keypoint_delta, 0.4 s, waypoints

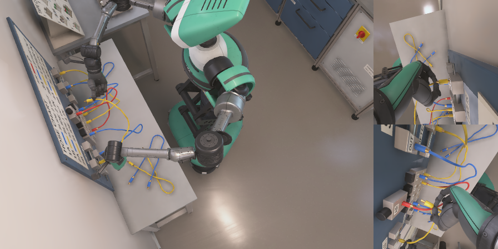R -430 1142 560, 7 40 -91, -18 91 38, 0, tips 19 38 107, 20 54 109, 7 45 62, -10 44 56, -22 42 51. L -360 1161 308, -67 62 42, -50 -79 36, 0, tips 18 -38 107, 19 -53 108, 6 -46 62, -10 -43 56, -22 -42 51. Base. Camera 2209, -2 93 36, 100 2 0

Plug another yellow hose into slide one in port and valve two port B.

R498500499500501499500501499t500512493i501489493m500500500r500500500l501500500 L487497490498498500498498500t503478484i505521483m500500499r499501500l501500500 B500500500
